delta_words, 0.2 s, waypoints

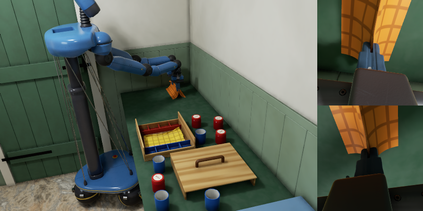R 98 882 2104, 0 100 0, 98 0 20, 2. L 65 883 2262, 0 100 0, -98 0 -21, 2. Base. Camera 955, -3 44 90, 100 8 0

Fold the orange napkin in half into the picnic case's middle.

R up 21 open 2 L up 21 open 3 B500500500
